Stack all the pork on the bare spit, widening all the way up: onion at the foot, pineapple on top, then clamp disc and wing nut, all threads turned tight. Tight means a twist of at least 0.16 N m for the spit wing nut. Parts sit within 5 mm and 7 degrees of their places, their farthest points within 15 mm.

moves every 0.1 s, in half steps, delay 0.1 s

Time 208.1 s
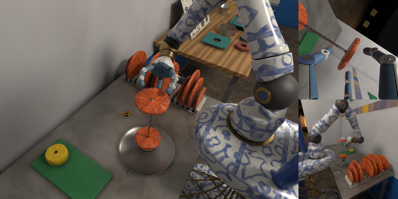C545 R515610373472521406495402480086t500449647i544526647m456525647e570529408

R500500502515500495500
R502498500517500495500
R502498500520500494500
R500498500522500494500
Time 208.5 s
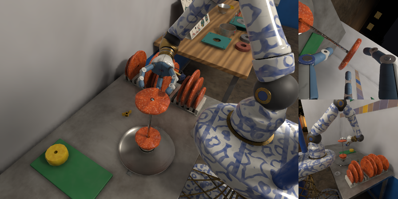C545 R515610373473530409493405471086t500449647i544526647m456525647e570525404

R498498500524500494500
R500498500524502492500
R500498498524502492500
R500498498526500493500
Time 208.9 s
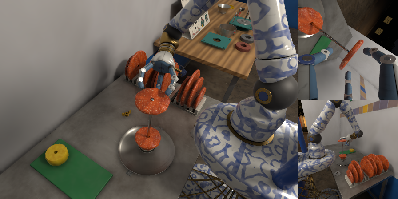C545 R515610373474546415488411456086t500449647i544526647m456525647e572519396

R498498498526500493500
R499498496526500491500
R499496496528500491500
R497496495528500491500
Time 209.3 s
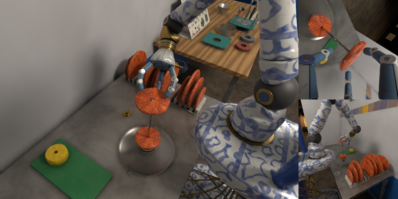C545 R515610373477562425483422440086t500449647i544526647m456525647e574513387

R497496493526500493500
R497496493526500493500
R498494491526500493500
R498494489524500492500
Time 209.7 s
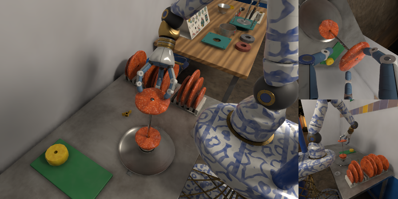C545 R515610373481577439479436426086t500449647i544526647m456525647e577508378

R498494489522500492500
R496494489522500492500
R496494489522500494500
R496494489519500496500
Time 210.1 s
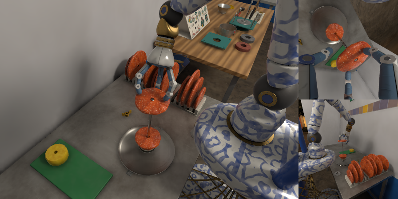C545 R514609371486587452475450417086t500449647i544526647m456525647e580506370

R498494489515500495500
R498496491513500496500
R497500495509500498500
R500506498
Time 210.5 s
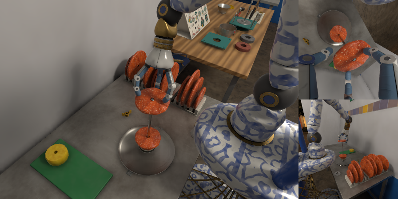C545 R513608369489592463474461412086t500449647i544526647m456526647e582505366

R502512502
R501516504
R501520504m500499500
R501522504
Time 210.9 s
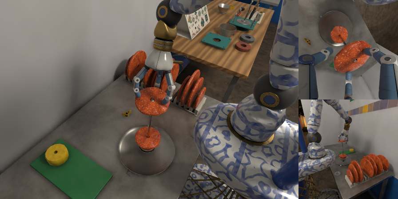C545 R514610369489593464474463411087t500449647i544528647m456527647e581505366

R501520504i501496500m500496500
R502520502i500494500
R500518500i500493501
Ri499492501m501493501
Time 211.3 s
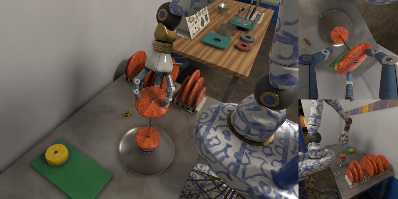C545 R514612370489592463474461412090t500449647i544532646m456531646e580505368

Ri500492501m501492501
Ri500491501m500492501
Rm500491501
Ri500491500
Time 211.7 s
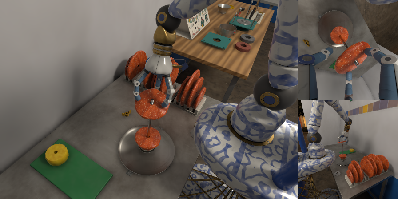C545 R514614369489593464474462411087t500449647i544528647m456527647e579506368

R500512502m500495500
R500526500
R500548500i499497500
R500570500i499498500m501499500
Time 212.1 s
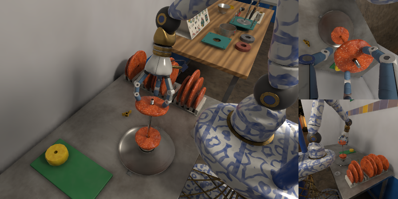C545 R514615370489593464474462411085t500449647i545522647m456522647e578506369

R500584500i499499500
R500592498i499500500m501500500
R501594496i498500500
R498594498i498501501m501500500
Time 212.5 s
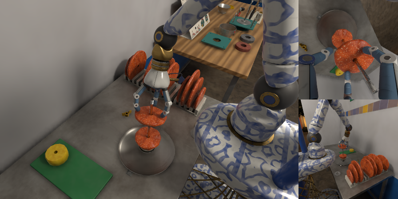C545 R514630370489593464474462411085t500449647i545522646m455523647e570511376

R500594498m501500500
R500592498i498500501
R500582498i498499500m501499500e452550537
R500572498e459546531
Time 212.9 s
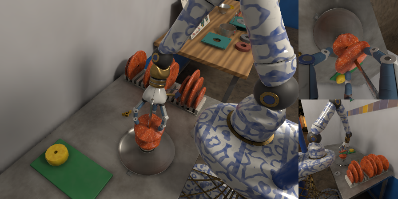C545 R513648369490593463474462411087t500449647i545527647m456526646e559520387

R500556500i498496500e469538524
R502542500502502500500e476528518
R500530500i498495501
R500522500i498495500m501496501
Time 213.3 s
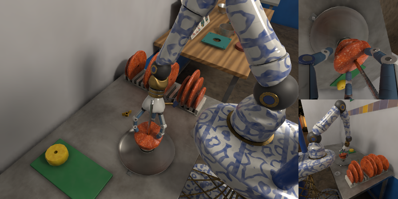C545 R514659369489592463474462411088t500449647i544528646m456527646e553527392

Ri498495500
R500512500
hold
Ri499494501m502494501
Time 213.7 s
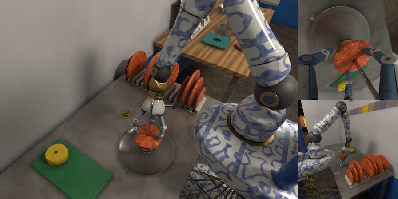C545 R514661369489592463474462412088t500449647i544527646m455528646e552529393

hold
R500506502
R500500502i498493501m502493501
R504486513
R509470528t500501500i498495500
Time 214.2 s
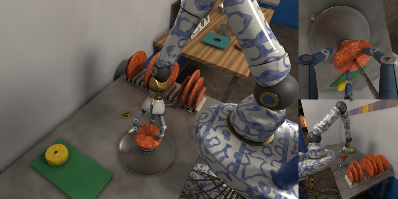C545 R514660369489592463473462412087t500449647i544526647m456527647e552528393

R517454550t500507500i495499500m505498500
R523444570500504498500t500512500i491498499m509498499
R532442584500514498500t500512500i488496500m512496500
R543440592500522498500t500512500i489495500m512495500
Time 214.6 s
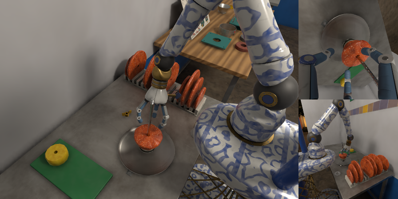C545 R517652378489593464472463412074t500455647i539521647m460521647e560522391

R554442588500532498500t500512500i489495500m511494500
R559444583501542496500t500513500i489494500m512494500
R566446578501548496500t500513500i489494500m511494500
R571450575501548496500t500506498i492495497m509495497
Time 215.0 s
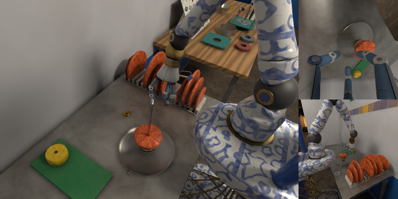C545 R527640397482593468452463420044t500470647i526515647m474515647e574514389

R574452570503548496500t500501500i499499500m502499500
R575456564501548496500t500502499i497498499m503498499
R574462559501550496500t500513495i485492493m515492493
R571468555501550494500t500502500i498499500m501500500
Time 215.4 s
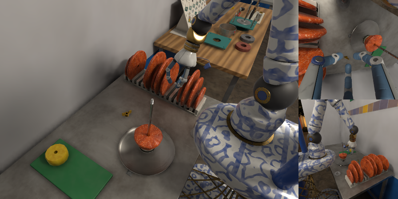C545 R542629412474594477427465442030t500476646i520511646m481511646e585508382

R570472548501552494500t500505499i494496498m507496497
R570476540501550496500t500495503i507504504m493504504
R568482538501552496500
R564486535501552496500
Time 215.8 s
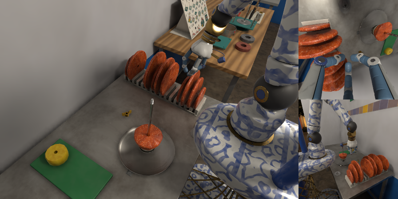C545 R557623422469594488410467472015t500482645i513508644m488507644e592505376

R560492528501550494500
R559500524501550494500
R553506519503550496500
R548512516503552496500m499500500
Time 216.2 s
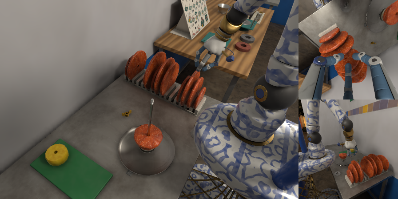C545 R570621428470595500405470507025t500479646i518510646m483510647e595504372

R537518507501550496500
R528522503501546496500
R520524502501538496500
R513522498501528496500
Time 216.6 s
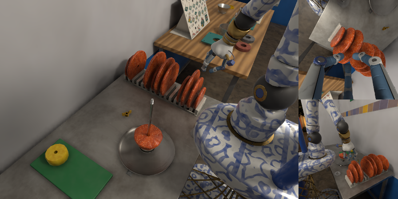C545 R579625431474596511413471540026t500479647i518511646m482510647e597504371

R506518499500518498500
R502512498
R500506500500502500500
hold
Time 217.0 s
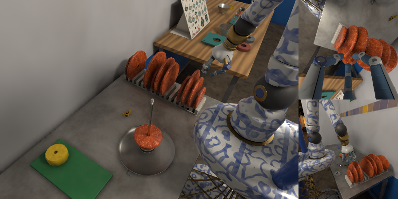C545 R581629431477596515419472553026t500479647i518511646m482510647e596504372

hold
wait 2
R500506500
R500516500
R500530500
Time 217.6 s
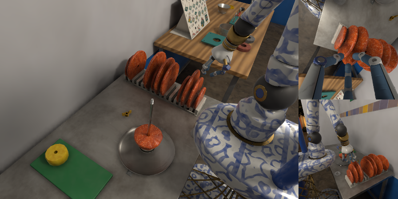C545 R580629431477596515420472553026t500479647i518511646m482510647e596504373

R500544500
R502552500
R500556500
R500560500502502500500
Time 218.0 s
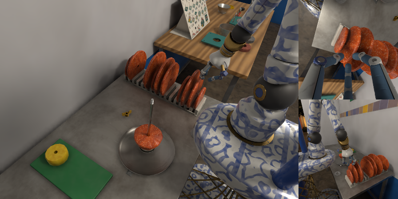C545 R581638431477596515420473553026t500479647i518511646m482510647e595507382

R500560500e524530566
R500554500502500500500
R500550502e543534559
R500550500e517536556
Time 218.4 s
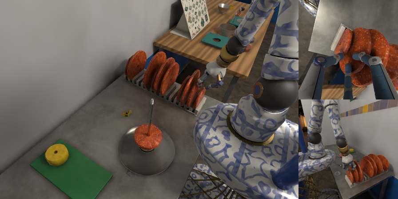C545 R581650431477596515420473553026t500479647i518510646m482510647e600513395

R500552500e469536553
R500546502e447532543
R500534502e449526531
R502520502e464518517
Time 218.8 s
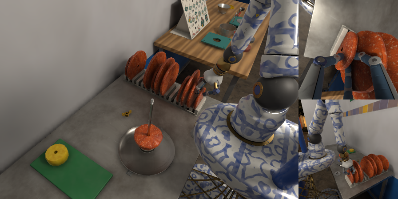C545 R581661431477596515420473553026t500479647i518510646m482510647e598521406

R500510502e476508508
Re485502501
Rm500501500
hold
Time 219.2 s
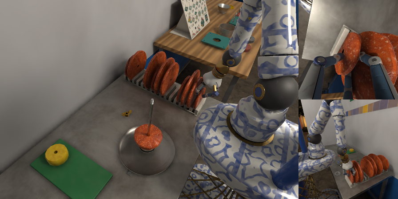C545 R581663431477596516420472553026t500479647i518510646m482510647e592523409

R500500500i499501500m501501500
Rt500505500i496499500m505498500
Ri496498500
Rt500499500i496498500m505498500
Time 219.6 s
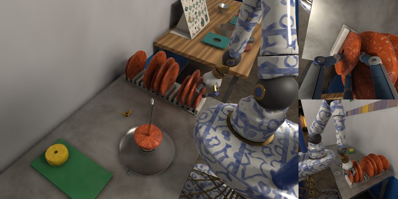C545 R581663431477596516420472553024t500480647i518510646m483510647e592523409

Rt500498500i496498500m505497500
Ri495497500m505497500
Rm505497500
Ri495497500m505497500
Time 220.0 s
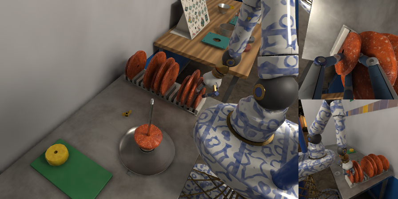C545 R581663431477596516420472553017t500479647i513507647m488507647e592523409

Ri495497500m506496500
Ri495497500m506496499
Ri494497500
Rt500506498i494496496m507495496
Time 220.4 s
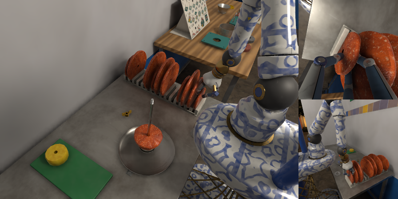C545 R581663431477596516420472553011t500479647i509505648m493505648e592523409

Rt500514494i485491489m516490489
Rt500521490i477487481m524486480
Rt500522489i476486480m526485478
Rm525485479
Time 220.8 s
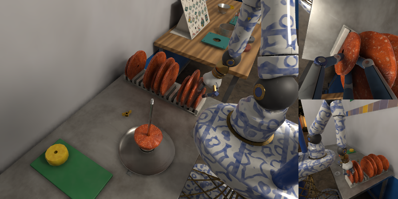C545 R581664431477596515420472553006t500481646i506504646m495503647e592523409

hold
hold
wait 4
R500494500
R500486500e500488488
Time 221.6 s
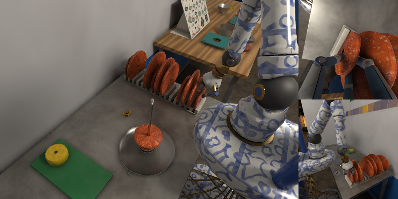C545 R581664431477596515420473553005t500481646i506504646m495503647e592523409

R500476500e502480478
R498464500e515472466
R498452500e529464455
R500442500e530460443
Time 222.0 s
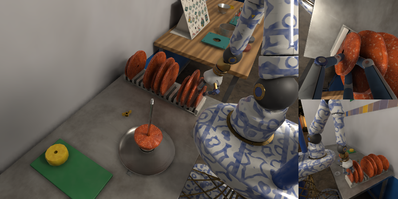C545 R581659431477596515420473553005t500481646i506504646m495503647e593519405

R501430504
R505422507
R511408516i477487482
R519398526498500500500
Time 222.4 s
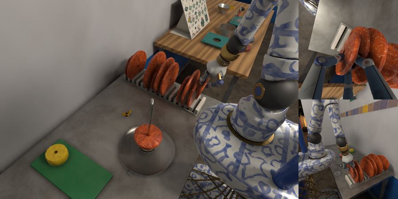C545 R581645432477596516420472553004t500481646i506503646m495503646e595510390

R526394536496498499500
R529394540496494501500
R525402538491486504500
R519414528486476507500
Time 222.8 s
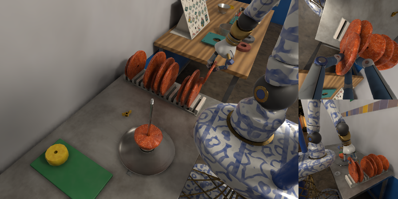C545 R585624438476596514419472551004t500481646i506503646m495503646e596504374

R505428515482466511500
R494438501478460516500
R480446486478456520500
R466446475477454522500
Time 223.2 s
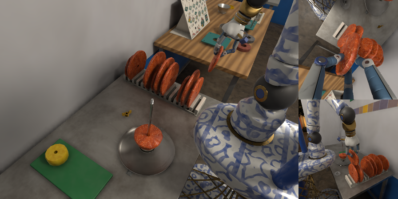C545 R587608441468595497411471536004t500481646i506503646m495503646e597505375

R454446462477456522500
R445448450479458524500
R438454443479458526500
R432458440478458528500
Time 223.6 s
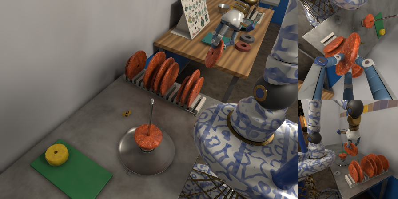C545 R578596433459587471409461513004t500481646i506503646m495503646e596506379

R425464434478458530500
R422468430477460532500
R421474427477462534500
R419478425477464536500
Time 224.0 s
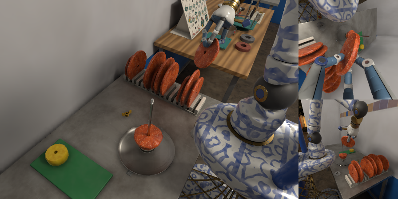C545 R564588419455572447417444494004t500481646i506503646m495503646e593506380

R417484423476466538500
R415490422476468538500
R413496422478470539500
R415502422478472539500
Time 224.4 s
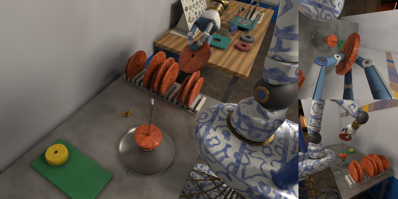C545 R547584403456551426436424486004t500481646i506503646m495503646e589508383

R416512420476476540500
R417522423476478540500
R423532428475482542500
R428542431475484542500
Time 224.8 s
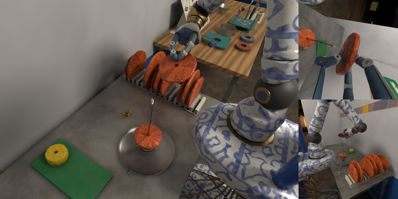C545 R530586386461527412461408489004t500481646i506503646m495503646e581512390

R438554441473486542500
R448562453474488540500
R462560466479492535500e457588575
R474550475484496528500e479578565
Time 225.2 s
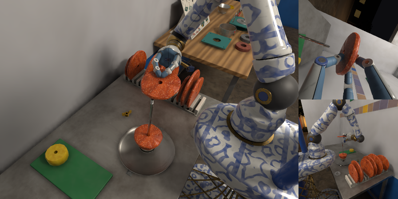C545 R517595374468500405490401503004t500481646i506503646m495503646e569527405

R487532485491500517500e495554546
R493518495495500507500e503530527
hold
R500502500
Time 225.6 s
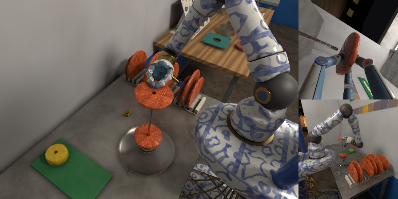C545 R514603371472488405503401511004t500481646i506503646m495503646e566538415

R500500500500502500500
hold
hold
R500500500
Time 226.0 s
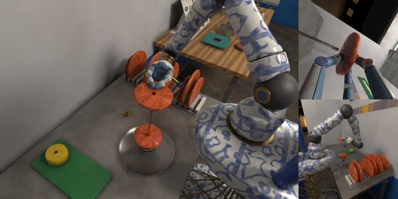C545 R514603371471488405503401512004t500481646i506503646m495503646e566539415

R500502500
R500506502498500498500
R498508502
R498510502498500498500
R498510500
